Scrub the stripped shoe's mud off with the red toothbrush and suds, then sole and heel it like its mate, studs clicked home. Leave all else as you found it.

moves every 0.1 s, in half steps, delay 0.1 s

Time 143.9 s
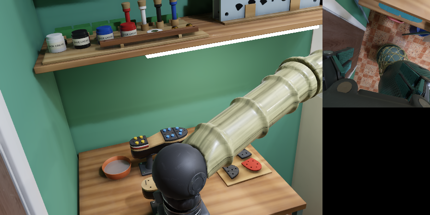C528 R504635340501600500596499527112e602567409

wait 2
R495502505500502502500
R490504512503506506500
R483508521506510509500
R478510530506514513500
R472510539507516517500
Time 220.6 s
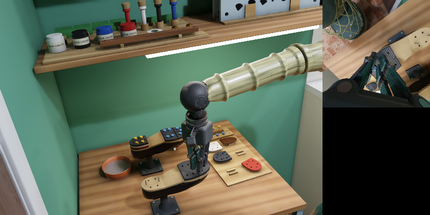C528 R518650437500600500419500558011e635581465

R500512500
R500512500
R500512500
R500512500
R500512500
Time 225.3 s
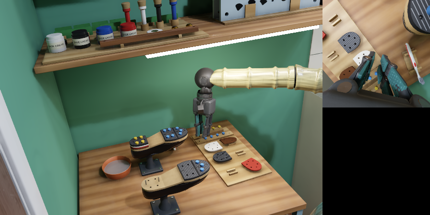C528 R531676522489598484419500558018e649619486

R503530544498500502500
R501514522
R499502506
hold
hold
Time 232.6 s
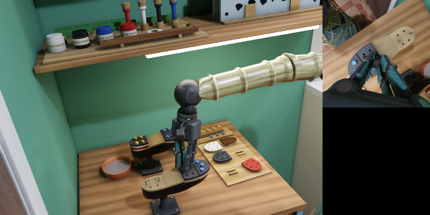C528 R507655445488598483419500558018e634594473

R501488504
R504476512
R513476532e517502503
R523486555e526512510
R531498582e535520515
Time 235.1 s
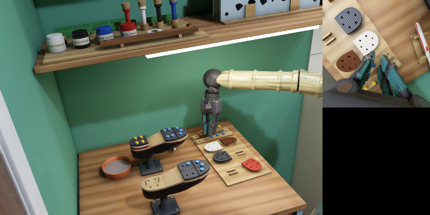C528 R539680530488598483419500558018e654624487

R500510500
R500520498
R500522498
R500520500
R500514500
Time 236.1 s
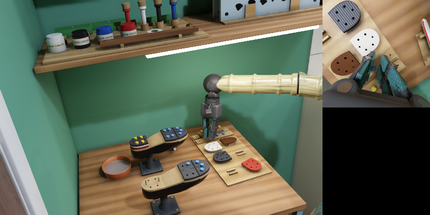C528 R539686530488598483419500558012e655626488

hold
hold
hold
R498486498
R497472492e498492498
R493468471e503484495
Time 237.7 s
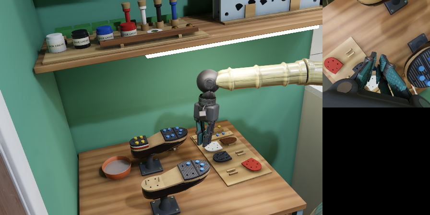C528 R527661482488598484419499558011e654606481

R475448405e479460481
R473448405e475460480
R471452405e470460478
R469458406e466462477
R466466402e460464478
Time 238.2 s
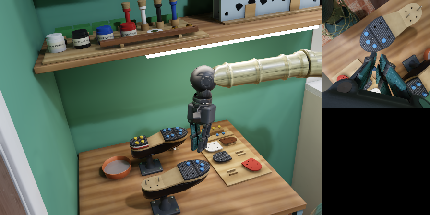C528 R520648455488598484419500558011e647595474

R463482405e454470479
R461498409e452478481
R469510430e460488488
R478514453
R488510476
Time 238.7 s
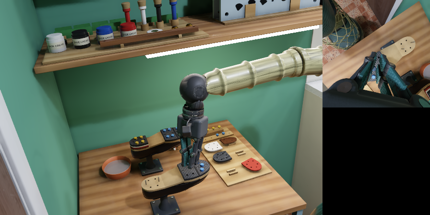C528 R511648434488598484419500558011e636589470

hold
hold
hold
R500506502
R500510502
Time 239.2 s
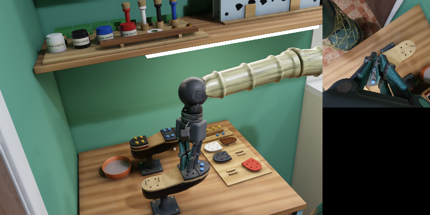C528 R510649433488598483419500558011e635589470

R500512502
R500512500
R500514498
R500512500
R500512500
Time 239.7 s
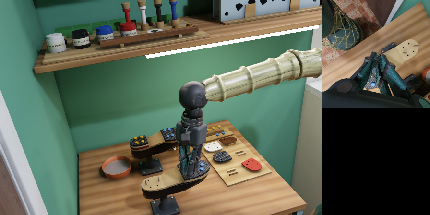C528 R511652434488598483419500558011e635590471

R500510500
R500508500
hold
hold
hold
R498508498
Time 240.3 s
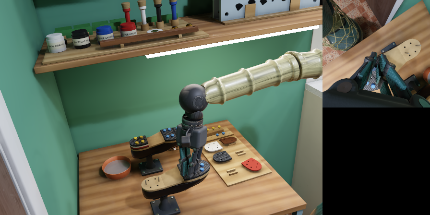C528 R511654434488598483419500558011e635590471

R498516498
R498522498e495512507
R496524501e495516509
R496526501
hold
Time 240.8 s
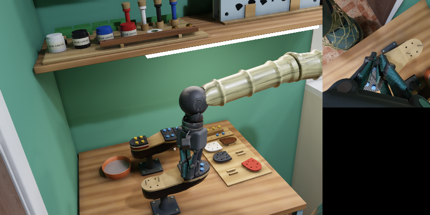C528 R511655433489598484419500558011e634591471

hold
R496510501
R498498500
R498496500
hold
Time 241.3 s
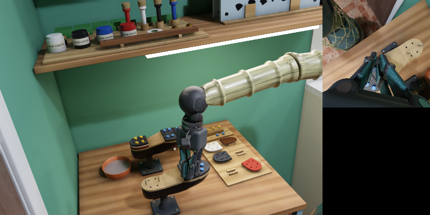C528 R511655433488598483419500558011e635591471

hold
R498496500500500500510
R498496500500500500507
hold
hold
hold
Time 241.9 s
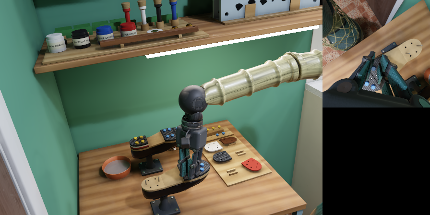C528 R511655433488598483419500558018e635591471

hold
R500486502
R504476512
R514478534498498502500e524510510
R524486561496496503500e538526520
R532496586496496503500e546532523
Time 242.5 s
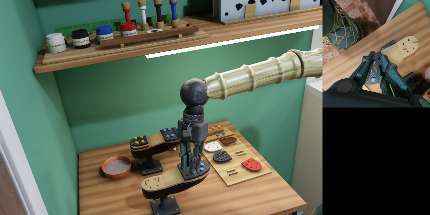C528 R513650441488598482418500557018e640592473

R537502595496496503500e548538525
R540508599496494503500e548540525
R540514601496494503500e544542523
R540520601496496501500e540542522
R538524597496496501500e538542520
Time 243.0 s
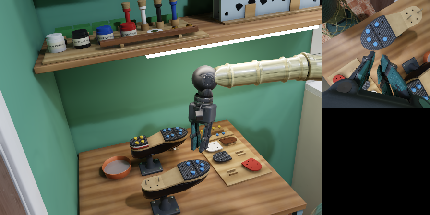C528 R524653468486596477415500553018e653604480

R537530595496494503500e533544519
R537538595496496503500e531546517
R537542593498496502500e527544516
R537544593498494502500e523544515
R535548592496494503500e518542513
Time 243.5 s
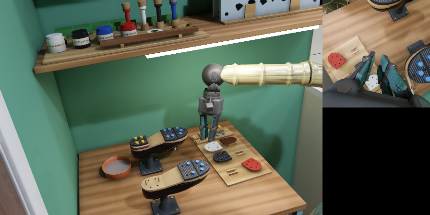C528 R533662492485595473413500549018e660614484

R533548592496496501500e510544515
R531546592496496501500e504544514
R529546593498496502500e500540512
R529540593498496502500e494536511
R526534587498496502500e487532510
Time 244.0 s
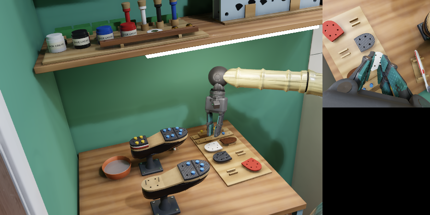C528 R542674518484594469411500545018e662626487

R519526570498496502500e483526509
R512516549
R506506523
R501500506
R498498500500500500500
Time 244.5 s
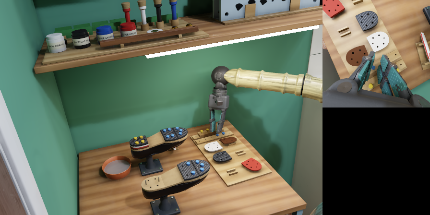C528 R547679532484593467410500543018e659632489

hold
hold
R500510500
R500520500
R500524500
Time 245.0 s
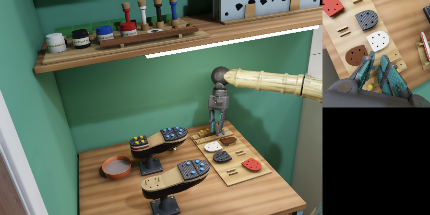C528 R546682533484593466410500543018e659633489

R500520500
R500512498
R500508498
hold
hold
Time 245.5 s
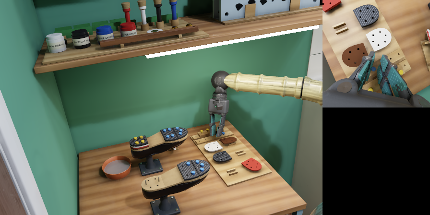C528 R547685532484593466410500543018e660634490

R500498500500500500482
hold
hold
hold
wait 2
R498486498
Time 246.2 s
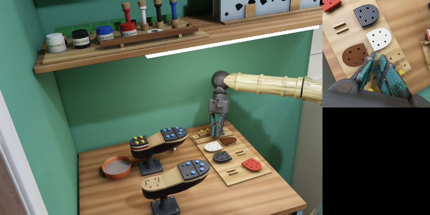C528 R547685533484593466410500543011e660634490

R495472493
R488470476e500490498
R478476453500502500500e504490497
R467478432500506500500e505482495
R458472415500506500500e501474494
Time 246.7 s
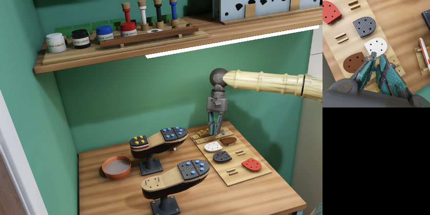C528 R542678523483593467411500545011e660630489

R455466408500504500500e495474495
R453464410500506500500e491474493
R456464412498506500500
R456460412498504500500
R455458410498504500500
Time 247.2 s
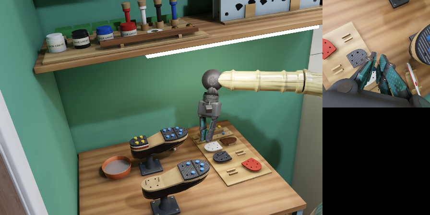C528 R530669498482593468413500549011e657622486

R454458412498506500500e476468492
R456458414500506500500e474468490
R456456414500504502500e472466488
R456454412498504500500e468466487
R456454414498506500500e465464485
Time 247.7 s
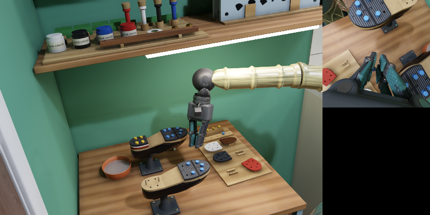C528 R518657474480593469416500554011e650612483

R454456414
R456458414500504500500
R456466414500504500500
R459474417500504502500e461474484
R467490434498504502500e470486491
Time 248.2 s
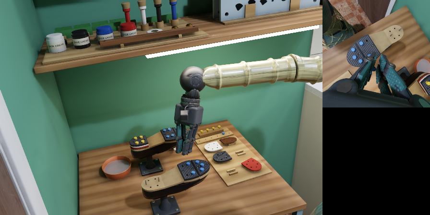C528 R506647451479593470418500557011e638601478

R479504455498502500500e479492493
R491506479
R497502494
hold
hold
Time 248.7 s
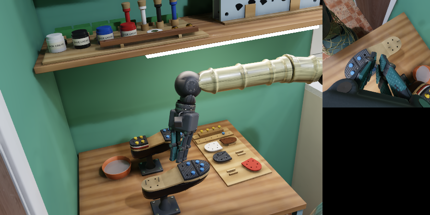C528 R503648444479593470418500558011e635600477

R500504500
R500508500
R500512500
R500512500
R500512498
